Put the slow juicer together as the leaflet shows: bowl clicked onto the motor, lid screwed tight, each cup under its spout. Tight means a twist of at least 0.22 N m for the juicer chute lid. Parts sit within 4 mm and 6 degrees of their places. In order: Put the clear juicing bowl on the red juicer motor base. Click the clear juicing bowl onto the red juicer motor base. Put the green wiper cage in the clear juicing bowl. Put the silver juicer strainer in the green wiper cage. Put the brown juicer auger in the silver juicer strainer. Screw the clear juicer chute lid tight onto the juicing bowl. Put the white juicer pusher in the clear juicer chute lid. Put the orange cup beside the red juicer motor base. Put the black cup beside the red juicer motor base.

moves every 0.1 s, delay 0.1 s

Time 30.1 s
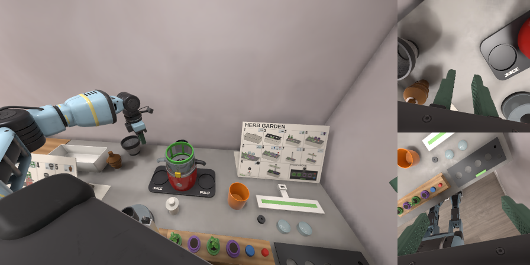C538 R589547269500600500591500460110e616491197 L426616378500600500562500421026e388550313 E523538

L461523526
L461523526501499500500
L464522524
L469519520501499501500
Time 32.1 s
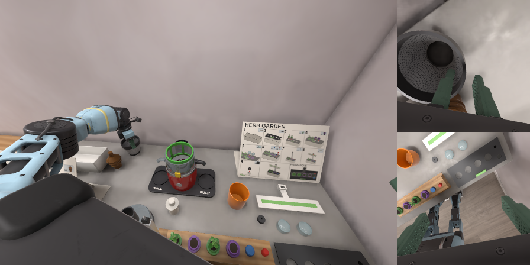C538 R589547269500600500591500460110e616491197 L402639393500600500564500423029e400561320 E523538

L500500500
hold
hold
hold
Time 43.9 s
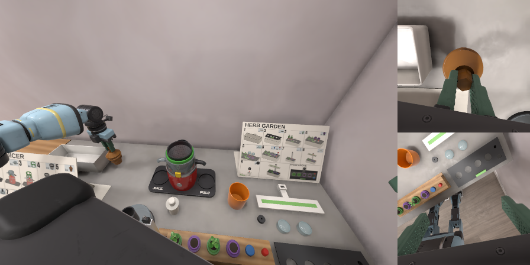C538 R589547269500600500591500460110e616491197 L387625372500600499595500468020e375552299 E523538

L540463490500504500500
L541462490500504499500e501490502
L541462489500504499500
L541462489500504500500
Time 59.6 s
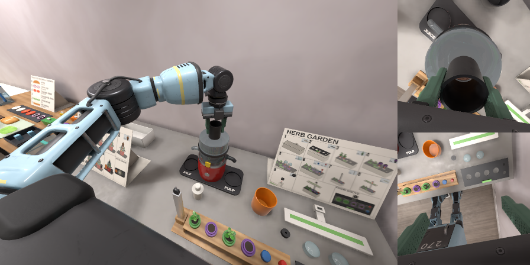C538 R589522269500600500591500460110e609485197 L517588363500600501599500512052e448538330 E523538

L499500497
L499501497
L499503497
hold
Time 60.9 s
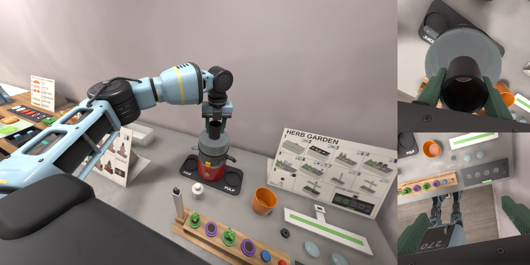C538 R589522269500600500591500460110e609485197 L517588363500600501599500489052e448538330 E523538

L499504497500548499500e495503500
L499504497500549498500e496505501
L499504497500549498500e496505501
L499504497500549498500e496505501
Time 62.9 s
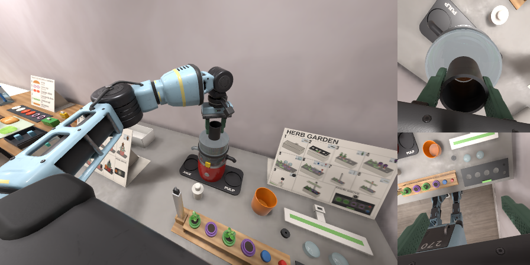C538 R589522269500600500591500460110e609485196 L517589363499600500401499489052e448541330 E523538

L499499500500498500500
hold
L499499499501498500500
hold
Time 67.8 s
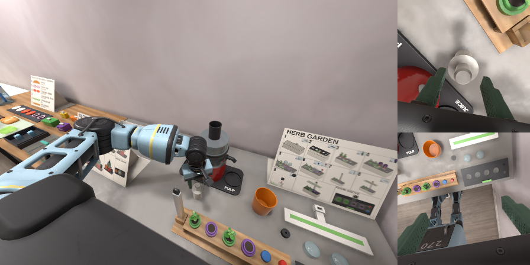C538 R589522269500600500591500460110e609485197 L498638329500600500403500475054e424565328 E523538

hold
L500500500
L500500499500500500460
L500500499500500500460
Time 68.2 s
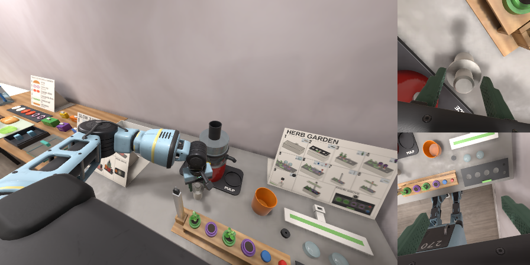C538 R589522269500600500591500460110e609485196 L499642329500600500403500475054e425567327 E523538

L500500500500500500460
L500500500500500500465
hold
hold
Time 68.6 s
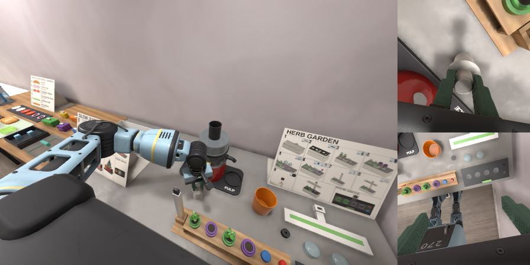C538 R589522269500600500591500460110e609485197 L499642329500600500403500475026e425567327 E523538

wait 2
L500487500
L501475499500499500500
L505467498500497500500e502482504
L509465495500495501500e507481504
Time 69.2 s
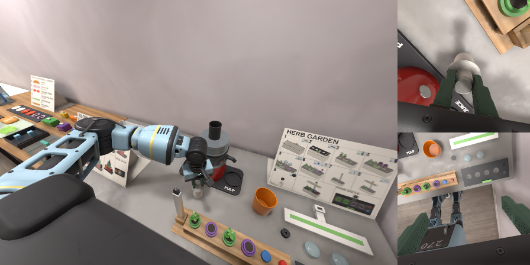C538 R589522269500600500591500460110e609485196 L499635329500600500404500474026e424565328 E523538

L513459494500492500500e510481504
L516454492500491500500e513480504
L517453491499491500500e516479505
L518452492500490500500e517477504
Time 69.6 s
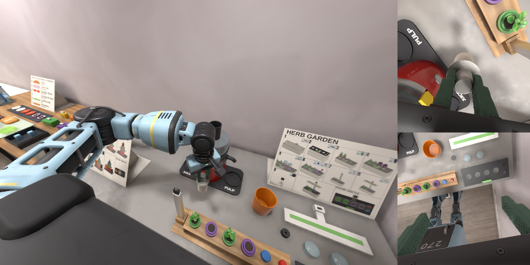C538 R589522269500600500591500460110e609485197 L505617326500600501407500463026e428556330 E523538

L517453491500490500500
L517452491500491500500
L517453491499491501500
L517453491499490501500
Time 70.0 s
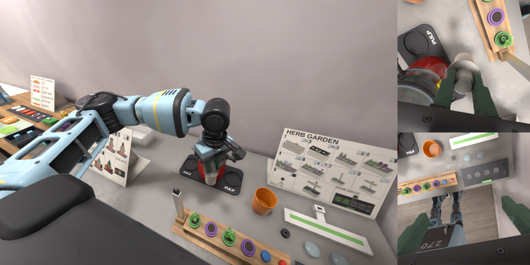C538 R589522269500600500591500460110e609485197 L512597322500600501414500450026e435547331 E523538

L517452491500490500500e520472497
L517452491500490500500e519471496
L517452492500490500500e520471494
L517453493500490500500e520473493
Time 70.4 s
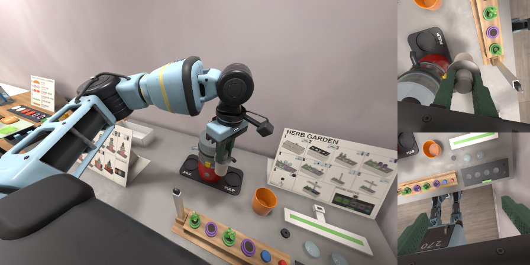C538 R589522269500600500591500460110e609485197 L520576319500600500422500437026e444535330 E523538

L515452499500488500500e516464489
L510456506500485500500e510464488
L501463522500485500500e501474491
L492476536500487500500e493482494
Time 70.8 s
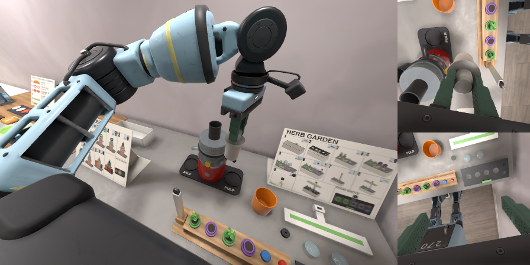C538 R589522269500600500591500460110e609485197 L525556320500600501436500423026e451521326 E523538

L485490545500488499500e486488497
L481499547501489499500e484496500
L478506547501490500500
L479506546501491500500
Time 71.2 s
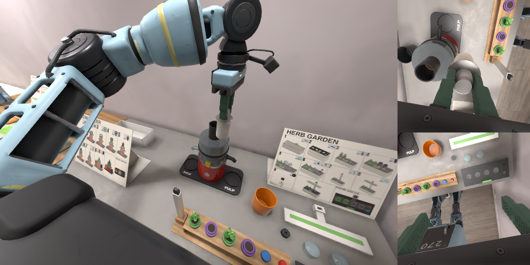C538 R589522269500600500591500460110e609485197 L519553339500600500450500413026e446516324 E523538

L482507540500492500500
L485505532500493500500
L492503518
L497501506
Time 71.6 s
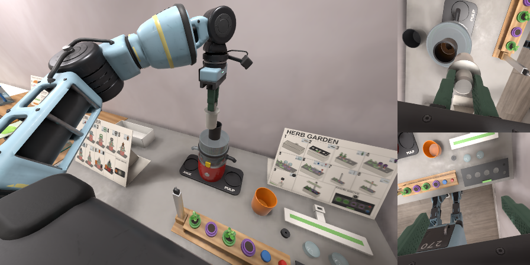C538 R589522269500600500591500460110e609485196 L511555354500600500460500408026e443520325 E523538

hold
hold
L508500510500499500500
L515501520
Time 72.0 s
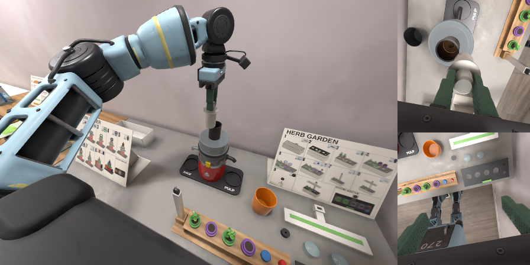C538 R589522269500600500591500460110e609485197 L511555355500600501460501408026e443520326 E523538

L516504520
L512506515
L506508508
L502511503e501503501
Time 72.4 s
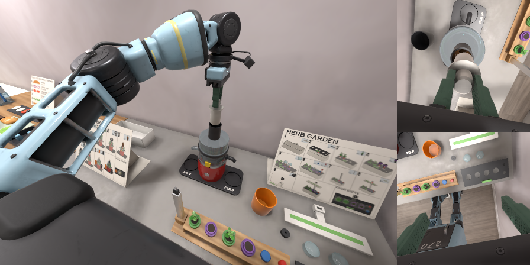C538 R589522269500600500591500460110e609485197 L517557363500600500461500408026e452521325 E523538

L500513500e497503502
L500514500e495505502
L500520500e495510504
L500526500e495513505
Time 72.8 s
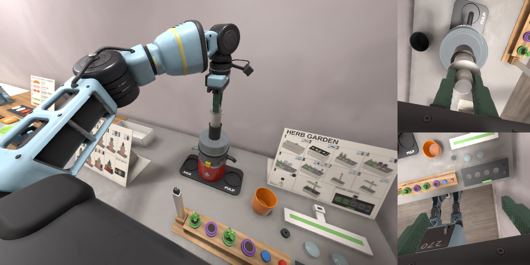C538 R589522269500600501591500460110e609485197 L517563363500600501461501408026e452523326 E523538

L500529500e494513504
L500525500e495510503
L500519500
L500511500
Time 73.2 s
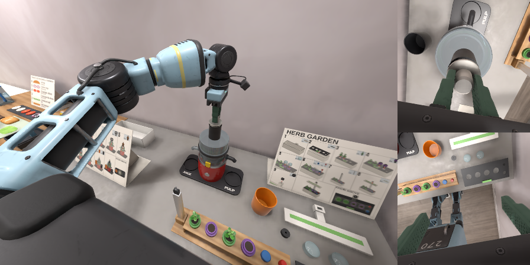C538 R589522269500600501591500460110e609485197 L517573363500600501461501408026e450528328 E523538

L500505500
hold
hold
L501501500500500500521
L501500499500499500500
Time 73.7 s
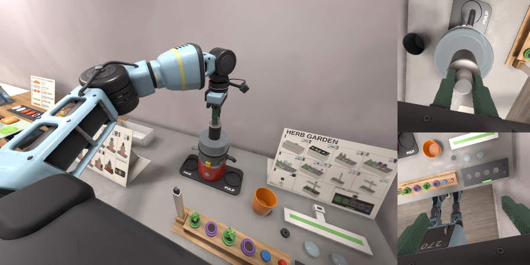C538 R589522269500600500591500460110e609485197 L517575363500600501461501408026e449530328 E523538

hold
hold
hold
hold
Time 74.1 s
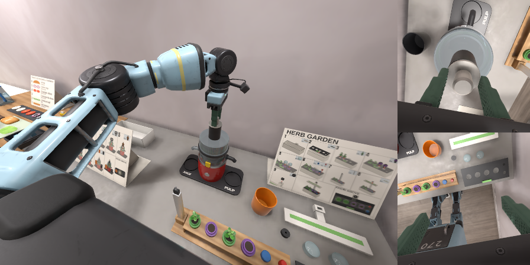C538 R589522269500600500591500460110e609485197 L517575363500600501462501408047e449529328 E523538

hold
hold
L500487500
L501476497
L506474486
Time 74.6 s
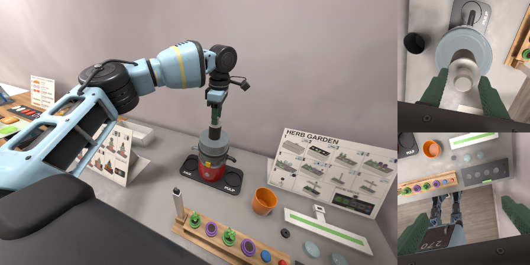C538 R589522269500600500591500460110e609485197 L517572363500600501462501408047e450529328 E523538

L512483475500500500496
L516501467501499500500
L517520464501499500497e501503501
L515535467500499500500e501509503
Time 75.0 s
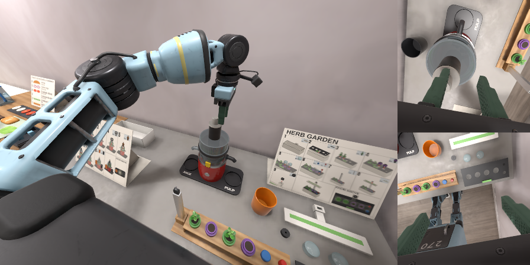C538 R589522269500600500591500460110e609485197 L523568352500600502462502407040e451525327 E523538

L513541473e502515504
L511545475500498500500e504519504
L512543475500498499495e506518503
L512545475e508519502
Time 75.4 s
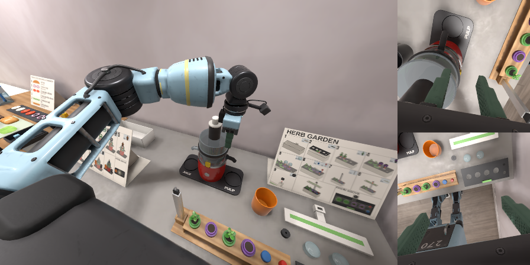C538 R589522269500600500591500460110e609485196 L528583341500600503464502407040e452530328 E523538

L512546475500499500500
L513544475
L512545474500499499495
L512544474500499499500
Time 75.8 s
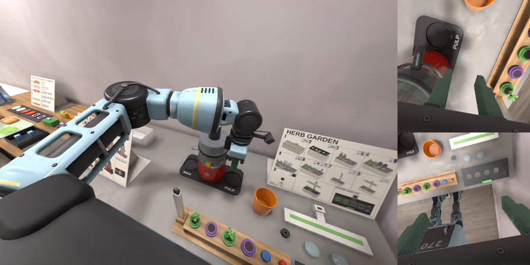C538 R589522269500600500591500460110e609485197 L534606329500600503466503406030e457539329 E523538

L512543475e517520497
L511540477501499500500e517518496
L509534481e514517496
L506521488e508511497
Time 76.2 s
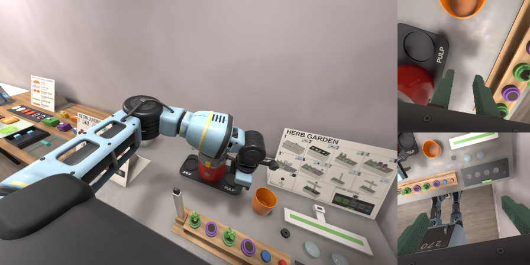C538 R589522269500600500591500460110e609485197 L538621320501600504467504406030e464548328 E523538

hold
L500500500
hold
B500500499
B501503491
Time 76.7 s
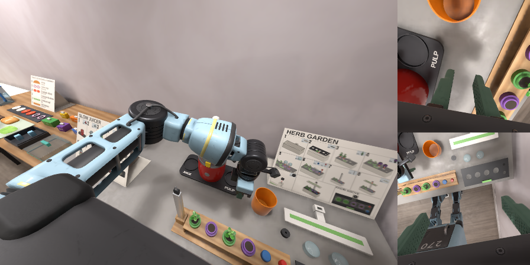C538 R589522269500600500591500460110e609485197 L539627317501600504467504406030e466552327 E523538

B504507475
B506512458
B508516445
B510518437
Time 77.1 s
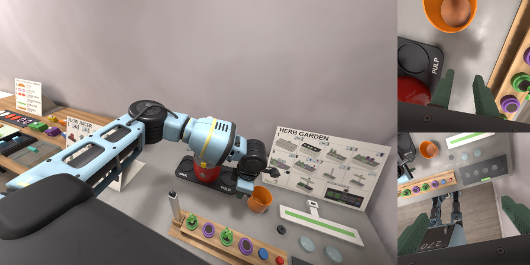C538 R589522269500600501591500460110e608485195 L539627317501600504467504406030e467551328 E523538

B510519434
B510518437
B508515445
B506511458
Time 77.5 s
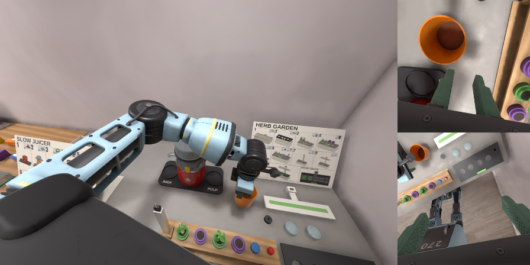C538 R589522269500600501591500460110e609485197 L539627317501600504467504406030e466551327 E523538

B503507475
hold
hold
hold
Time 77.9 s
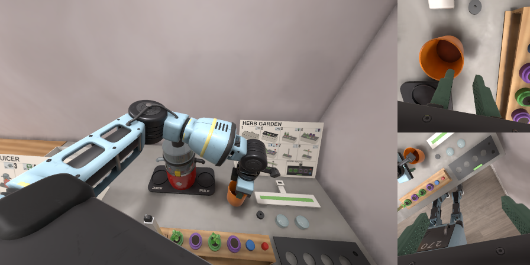C538 R589522269500600500591500460110e609485197 L539627317501600504467504406030e466551327 E523538

hold
hold
hold
L500510501
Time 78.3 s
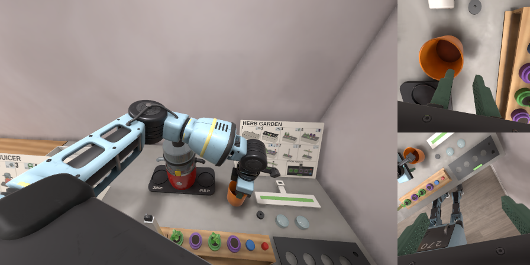C538 R589522269500600500591500460110e609485197 L539627317501600504467504406030e466551327 E523538

L501520503
L502526503
L502525503500500499500
L500524501
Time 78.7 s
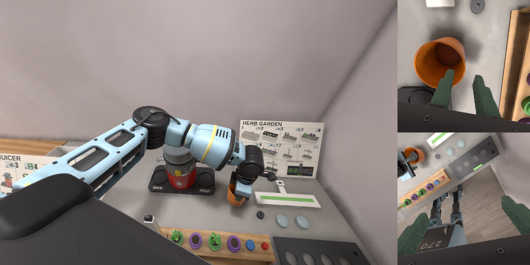C538 R589522269500600500591500460110e609485197 L540635318501600504467504406030e467556326 E523538

L500520500
L500512500
hold
L500500500
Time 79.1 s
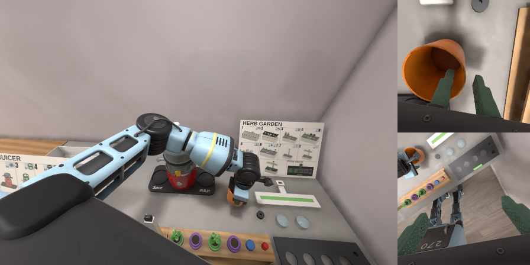C538 R589522269500600500591500460110e609485197 L540642318501600504467504406030e468561325 E523538

L500500499500500500470
hold
hold
hold
hold
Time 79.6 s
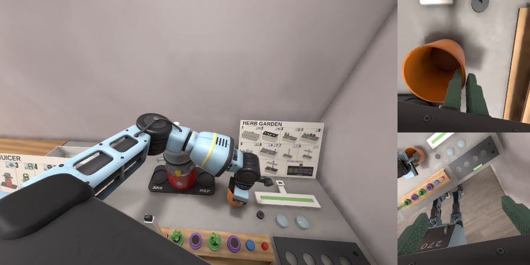C538 R589522269500600500591500460110e609485197 L540642318501600504467504406005e468561325 E523538

hold
hold
hold
L497487500
L493475499e491482505
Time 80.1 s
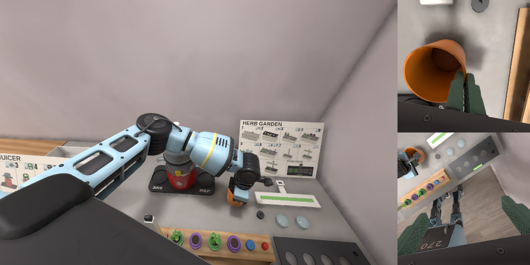C538 R589522269500600500591500460110e609485197 L540642318501600504467504406004e468561325 E523538

L485470497500505500500e483478507
L475474494500510500500e475480508
L464474492500514500500e465480509
L457472491500516500500e458479508
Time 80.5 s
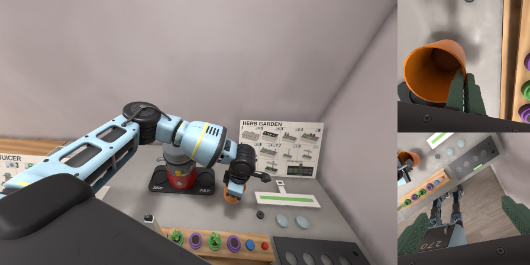C538 R589522269500600500591500460110e609485197 L532630316502600504458505409004e461553328 E523538

L454471491500516500500e455479506
L453471490500516501500
L453472490500516501500
L454472490500517501500
